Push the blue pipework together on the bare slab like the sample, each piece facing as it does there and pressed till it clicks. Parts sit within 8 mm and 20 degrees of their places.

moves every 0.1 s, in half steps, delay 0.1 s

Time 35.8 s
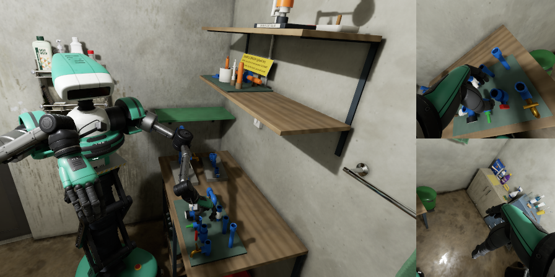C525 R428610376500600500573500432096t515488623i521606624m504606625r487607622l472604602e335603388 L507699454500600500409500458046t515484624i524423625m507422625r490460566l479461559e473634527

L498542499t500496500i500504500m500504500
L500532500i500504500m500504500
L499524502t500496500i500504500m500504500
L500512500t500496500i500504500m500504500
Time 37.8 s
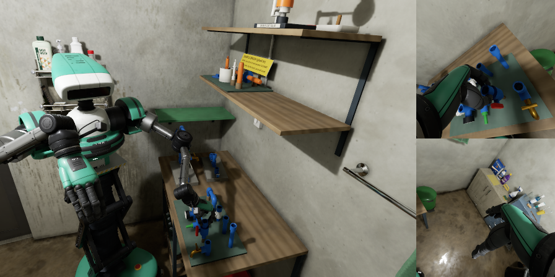C525 R428610376500600500573500432096t515488623i521606624m504606625r487607622l472604602e335603388 L507700454500600500410500456021t515472624i524436625m506434625r490460559l479460554e472634526

L537422573500476500500r500499498l500499498
L543434587500476500500
L545446596500476500500
L544456600502476501500r499498499l500499499
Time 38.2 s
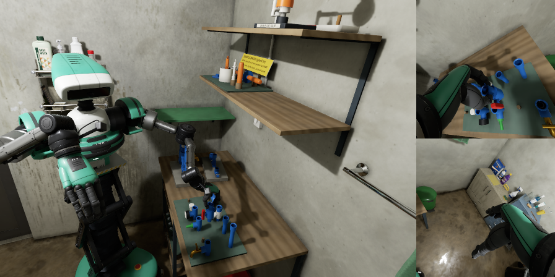C525 R428610376500600500573500432096t515488623i521606624m504606625r487607622l472604602e335603388 L515683469500600500419500441021t515472624i524436625m506434625r490459556l478459551e477626540

L541462603502476501500e503474570
L540464605502474501500e498474570
L537468609500474500500e496474572
L535472610500474500500
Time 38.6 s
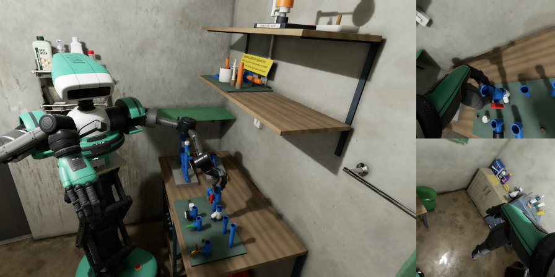C525 R428610376500600500573500432096t515488623i521606624m504606625r487607622l472604602e335603388 L523676487500600500429500429021t515472624i524436625m506434625r490457556l478458550e477623550

L530474611500476500500
L528474612500476500500
L525478614502476501500
L523480615502476501500
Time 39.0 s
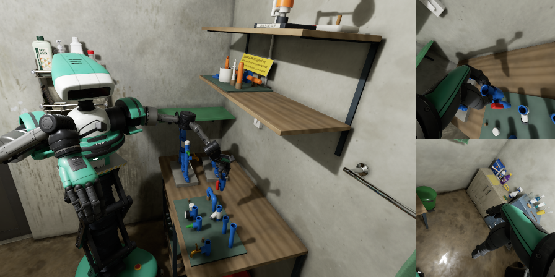C525 R428610376500600500573500432096t515488623i521606624m504606625r487607622l472604602e335603388 L529671510500600500442500418021t515472624i524436625m506434625r490457556l478458550e474619565

L519480614500476500500
L515480615500476500500
L510482615500474500500
L506482616500474500500
